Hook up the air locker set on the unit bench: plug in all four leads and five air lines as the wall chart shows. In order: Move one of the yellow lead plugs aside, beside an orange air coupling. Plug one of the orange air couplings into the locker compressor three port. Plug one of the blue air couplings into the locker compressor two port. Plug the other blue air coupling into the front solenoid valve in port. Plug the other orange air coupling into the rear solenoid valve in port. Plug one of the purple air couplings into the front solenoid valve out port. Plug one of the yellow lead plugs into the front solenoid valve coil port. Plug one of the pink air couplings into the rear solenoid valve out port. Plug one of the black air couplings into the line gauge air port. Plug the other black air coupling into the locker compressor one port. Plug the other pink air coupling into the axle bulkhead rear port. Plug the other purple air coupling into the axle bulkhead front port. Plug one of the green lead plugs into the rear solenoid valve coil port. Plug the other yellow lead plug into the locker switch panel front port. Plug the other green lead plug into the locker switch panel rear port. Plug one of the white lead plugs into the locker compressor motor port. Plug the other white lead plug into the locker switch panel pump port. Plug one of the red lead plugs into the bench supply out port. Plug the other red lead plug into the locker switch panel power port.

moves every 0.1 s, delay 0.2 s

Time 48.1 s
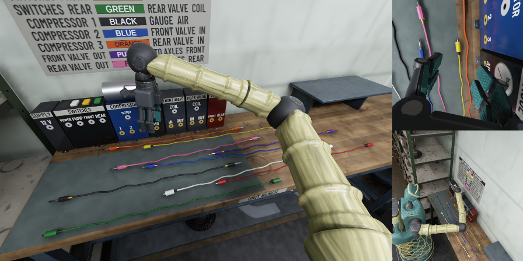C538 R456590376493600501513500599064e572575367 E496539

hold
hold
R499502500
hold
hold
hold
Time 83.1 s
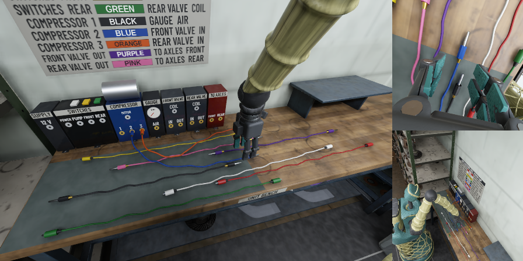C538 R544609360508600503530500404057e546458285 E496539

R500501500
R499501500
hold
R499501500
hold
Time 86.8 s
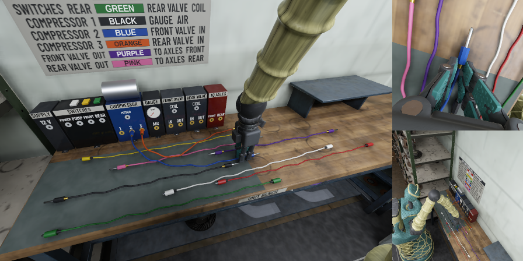C538 R544616360508600502529500404013e543461292 E496539

R478467504500484500500
R473479505500482500500
R471489505500482500500
R471496505500482501500
R471499505500482501500
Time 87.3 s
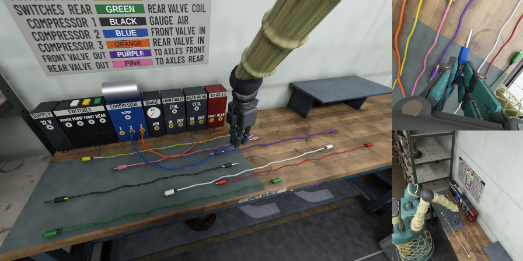C538 R536597362508600505550500413013e548455278 E496539

R470500505500482501500e508502507
R469500504500482500500e507503508
R469500504500482500500e505503509
R469500505500482501500e504503510
R469500505500482501500e504504511
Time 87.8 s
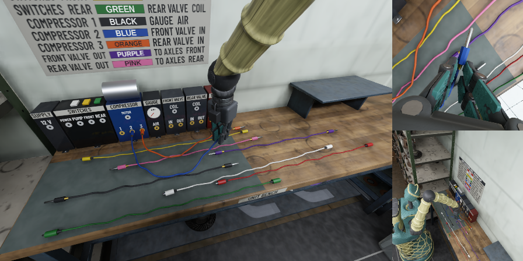C538 R519596364506600507576500436013e549456281 E496539

R470501505500482500500
R470500505500482500500
R470500504500482501500
R470500505500482501500
R470501505500482501500
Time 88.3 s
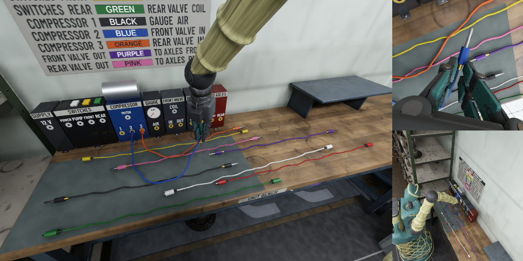C538 R502595367504600508594499466013e549458288 E496539

R469501505500482500500
R470502505500482500500e503509517
R471507508500482501500
R475514511500482501500
R480523513500485500500
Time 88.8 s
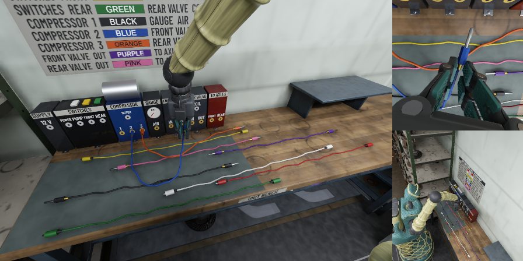C538 R485595369501600509600499500013e549462297 E496539

R487529514500490500500
R493526512500493501500
R497519509501496501500
R499510504
hold
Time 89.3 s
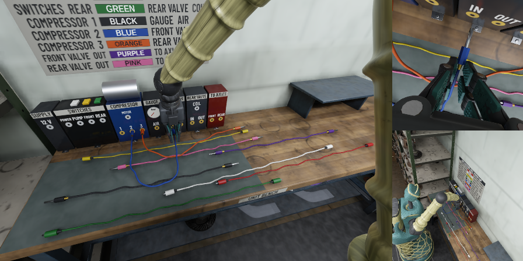C538 R476606376498600508597500524013e545471311 E496539

hold
R501501500
hold
hold
R498500504
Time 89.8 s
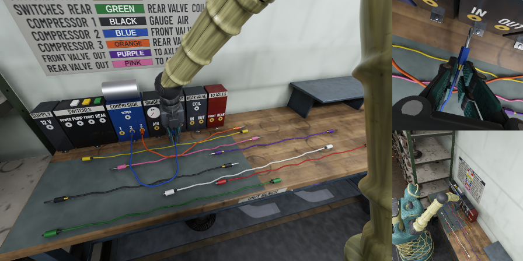C538 R476609377498600509597500525013e544472312 E496539

R496500508499500500500
R496501511
R497501513
R497500513
R497501514
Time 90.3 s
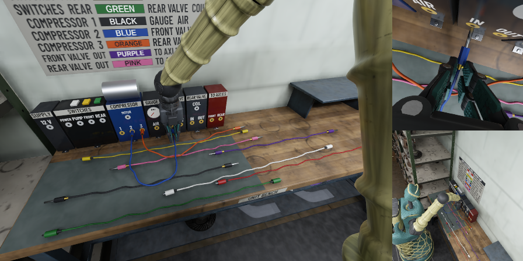C538 R475608380498600508597500525013e544474314 E496539

R496502515e499504506
R496502517502501500500e498504506
R495502519504500501500
R495502521505500501500
R495502520
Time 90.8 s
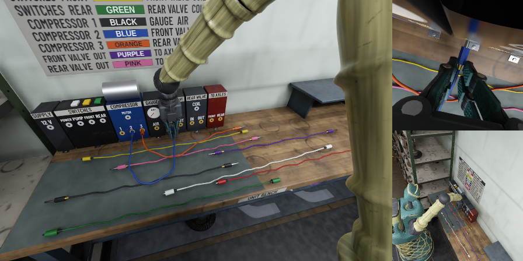C538 R473609386499600506597500526013e543477320 E496539

hold
hold
R498501507502500501500
R499500503501500501513
R499500502
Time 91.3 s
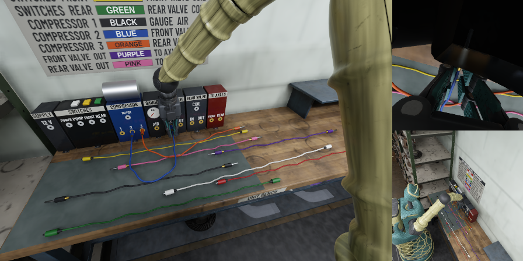C538 R472609388499600508597499526013e542478321 E496539

hold
hold
R500500503
hold
R500501500500500500500
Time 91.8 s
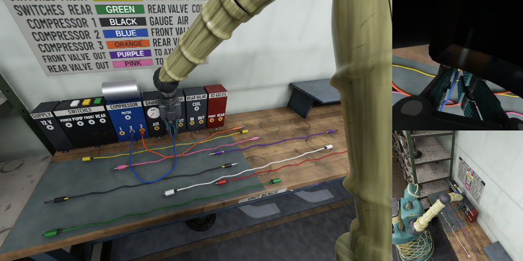C538 R472609388498600507597500526013e542478320 E496539

R500501499
R500500499
R501495495500502500500
R504488490500504500500
R514484488500510501500
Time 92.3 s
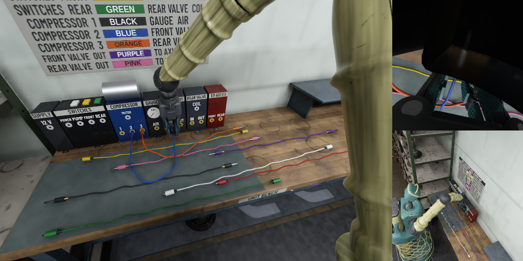C538 R472608388498600508597500526026e543478319 E496539

R523485489500515501500
R529492494500517501500
R532499500500518501500e513490486
R533502503500519501500
R535503503500519501500
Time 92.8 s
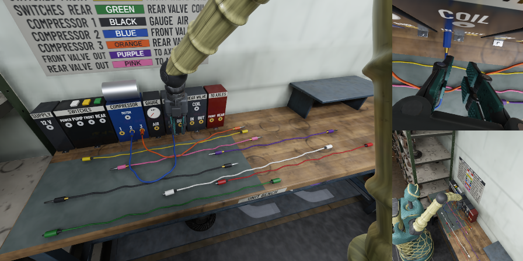C538 R482601384498600508600501505026e546470310 E496539

R534502503500519501500
R534502504500519501503
R533502506500518501500
R532503507501518501505
R532503507501519500500e504496494
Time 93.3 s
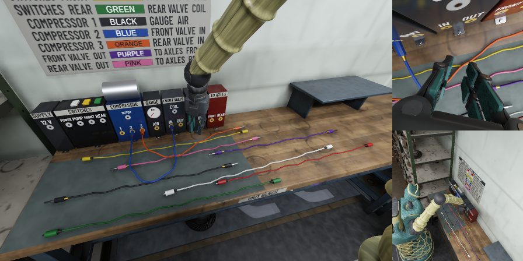C538 R501602386499600509595504469028e551467305 E496539

R532502508501519500506e504497495
R532502511501518501500e502498496
R532502512501518501505e500499497
R531502513501519500500e499500499
R530503513501519500506e498500501
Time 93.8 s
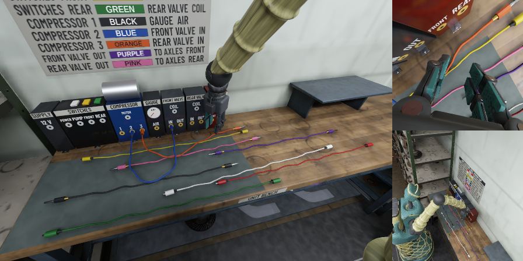C538 R517603390500599510580506441039e553466303 E496539

R531503514501519500500
R530504514501518500504
R525508514501518500500
R520512513502517500500
R512513511502514500500
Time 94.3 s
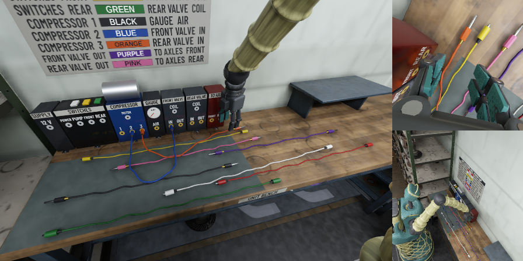C538 R534604397502599512554508416054e553467305 E496539

R504512508501509500500
R500508504500504499500
hold
hold
hold
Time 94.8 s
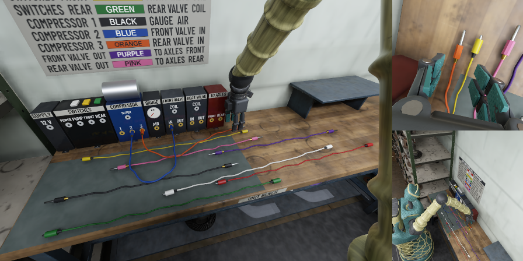C538 R541610403505599512531510406056e548470310 E496539

R500509503500496500466
R499515507499492500500
R499512505499494500500
R500505502
R499507499
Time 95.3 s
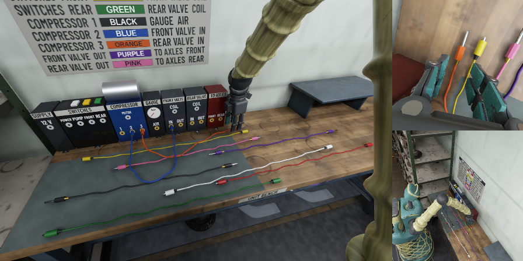C538 R541613405505599512537509408030e549472313 E496539

R499514500
R500517501
R500513500
R500506499
hold
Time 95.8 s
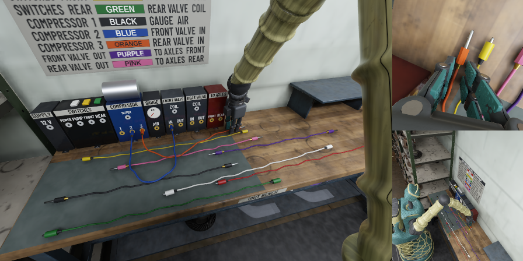C538 R541618405505599512539509408022e549475316 E496539

R499506500500500500478
hold
hold
hold
hold
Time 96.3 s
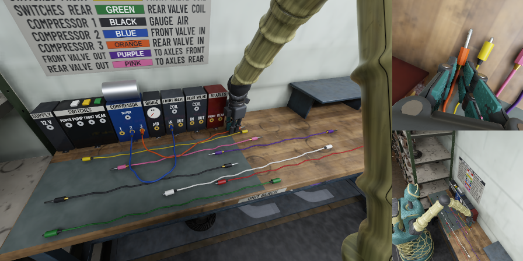C538 R541619405504599511539509408014e549475317 E496539

hold
R499501501
R499494500500499501500e509495493
R500479497500497500500e511488483
R500461492500495500500
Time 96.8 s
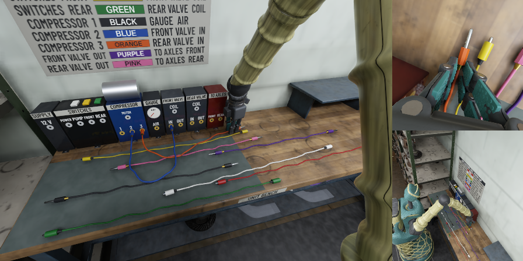C538 R541619405505599511539509408013e548475317 E496539

R495456488499492500500
R489464487499487499500
R484475487499483499500
R481484486498481499500
R481491486498481499500
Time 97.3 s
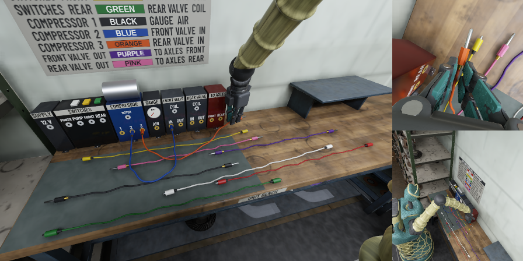C538 R539601401503599512551509414013e554467305 E496539

R480496487499482500500e514496494
R479499488499482500500e514497495
R480500488499482500500e511499496
R479500488499482499500e509499497
R478500488499482499500
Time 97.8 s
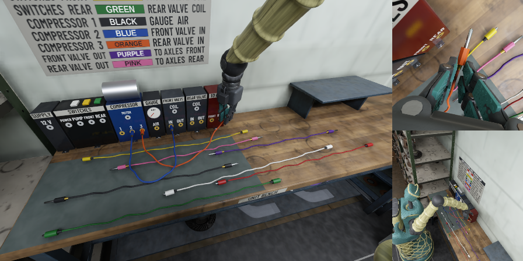C538 R529596394501599511576506435013e560464299 E496539

R479500487499482499500
R480500487500481499500
R480500488500482499500
R480500488499482499500
R479501487499481499500
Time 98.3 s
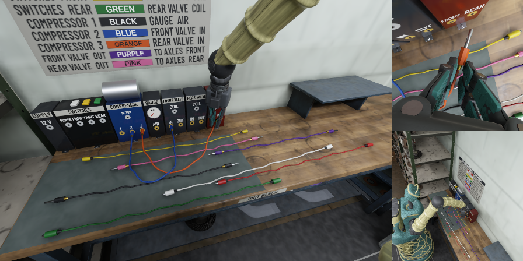C538 R517595386500600510595503468013e563464299 E496539

R480502488500482500500
R480504490500482500500
R480509493500482499500e505507510
R483518499500484499500
R488527507500487499500
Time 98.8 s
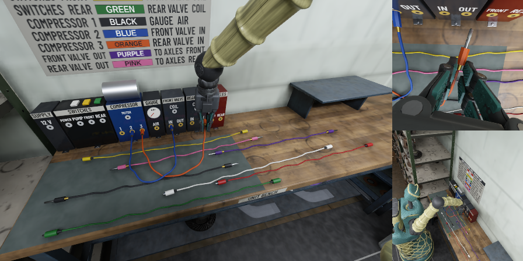C538 R507595380498600509600502499013e565465300 E496539

R492528510500490500500
R495523510500494500500
R498515506
hold
hold
